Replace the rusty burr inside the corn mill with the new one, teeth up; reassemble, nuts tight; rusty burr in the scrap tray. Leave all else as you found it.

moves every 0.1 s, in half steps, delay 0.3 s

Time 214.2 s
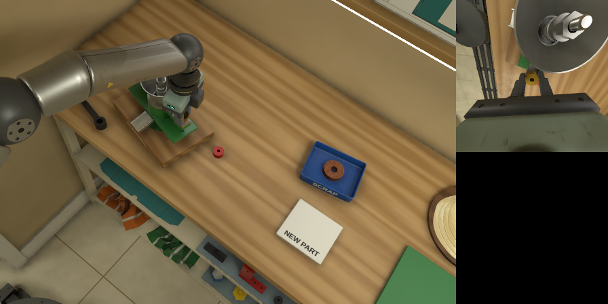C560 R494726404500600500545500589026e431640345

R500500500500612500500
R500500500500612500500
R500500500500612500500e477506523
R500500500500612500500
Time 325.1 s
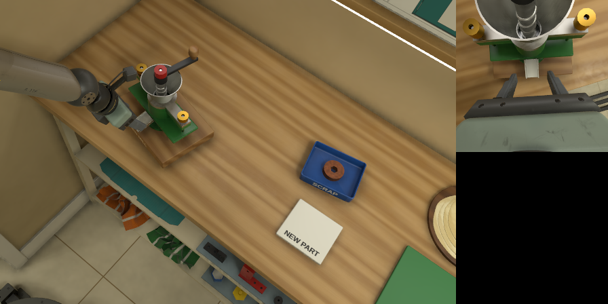C560 R464735408537588530564499423064e395620346

R516548514501502502500
R514538513
R510528507
R505514503
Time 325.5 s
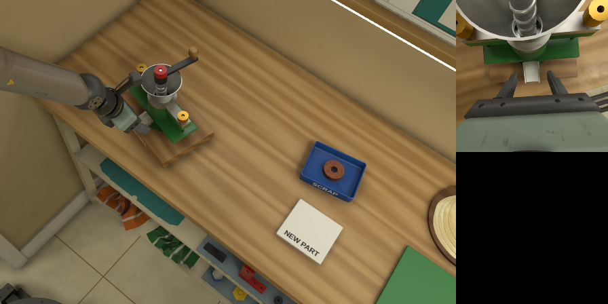C560 R467745411536589529563500422064e401626352

hold
hold
R500498500500500500460
R500498500500500500460
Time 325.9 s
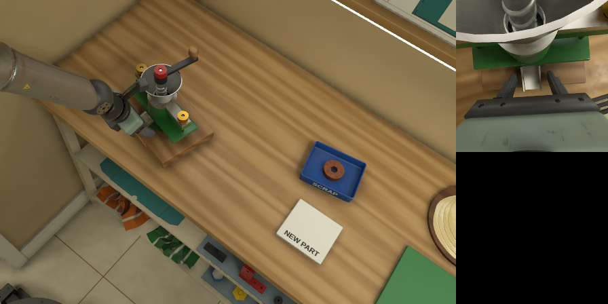C560 R469749412536589529563500422064e403629354

R500500500500500500460
R500500500500500500490
R500500500500500500490
R500500500500500500490
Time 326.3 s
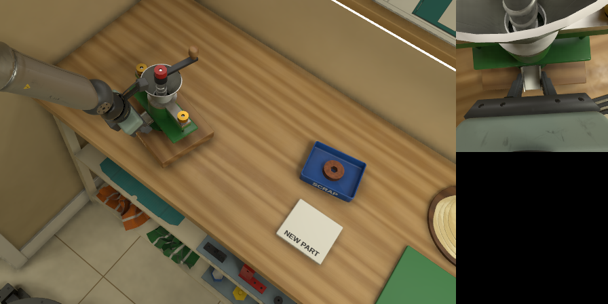C560 R469749412536589529563500422036e403629354

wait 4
R510500512
R519500524
R527500536
R536500548
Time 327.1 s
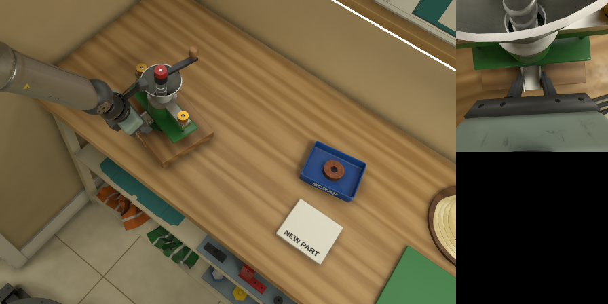C560 R469749412536589529563500422036e403630354

R536500546
R533500543
R533500545
R533500545
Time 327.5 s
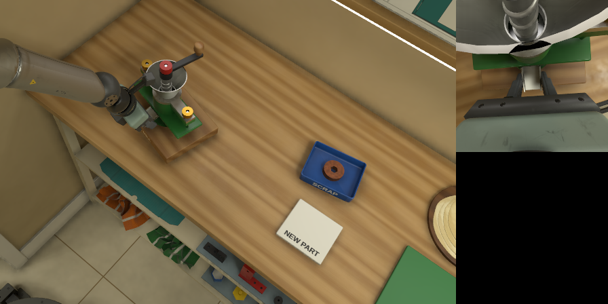C560 R472749417535590528562500421036e404634357

R535498544
R533498545
R533498545
R533498545
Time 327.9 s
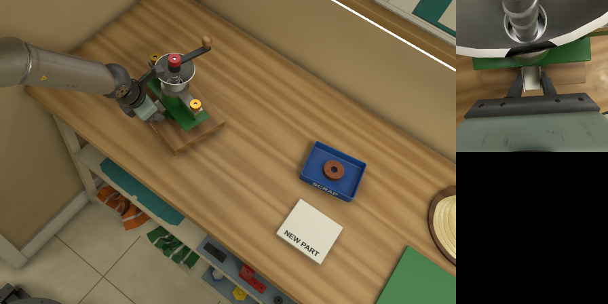C560 R477749423535590527562500421036e406638360

R533498545
R533498545
R533498545
R533498545
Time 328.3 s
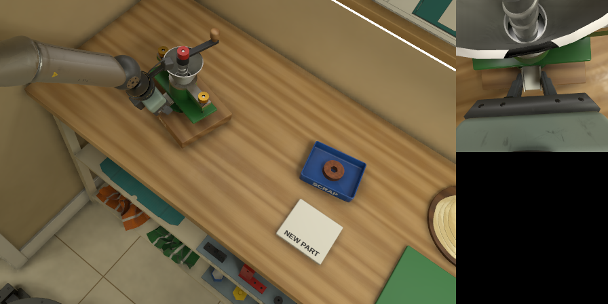C560 R483749430534590527562500421036e408644363

R533498545
R533498545
R531498543
R531498543
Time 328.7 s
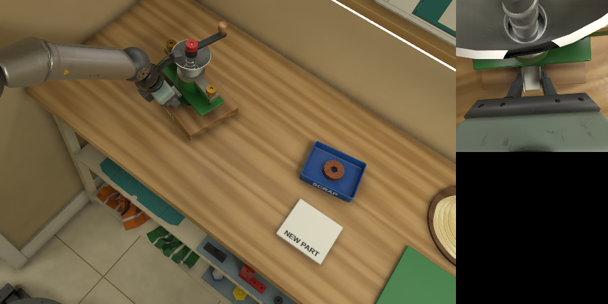C560 R487749436534590527562500421036e411650365

R531498543
R530498541
R523498531
hold
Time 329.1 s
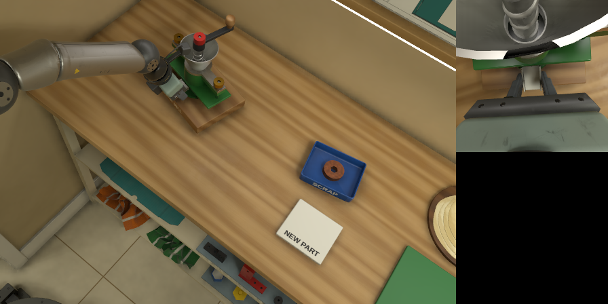C560 R492749442534590527562500421036e414657368

hold
R501502502500500500500
hold
hold
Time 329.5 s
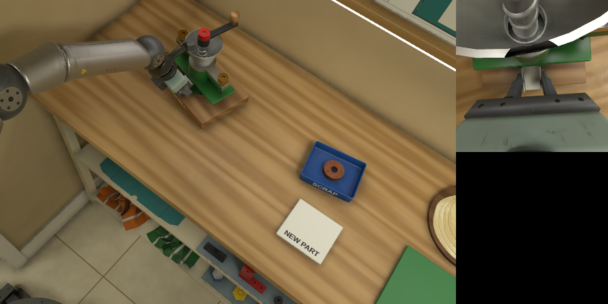C560 R493749444535590528562500421036e416660368

hold
R500500500
hold
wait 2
R500500500500500500528
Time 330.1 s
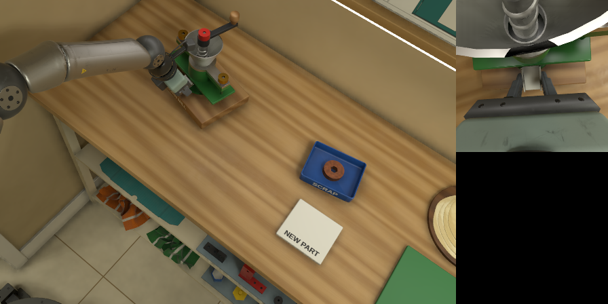C560 R493749444535590527562500421036e416659368

hold
hold
hold
hold
hold
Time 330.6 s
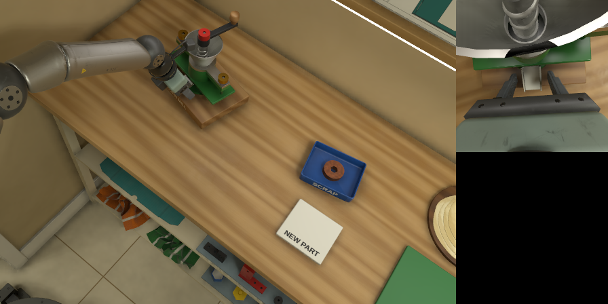C560 R493749444535590527562500421064e416659368

R496478499503498495500
R491454498
R486438494501498498500
R484438486500498500500
R475438470500490500500
R467440455500480500500
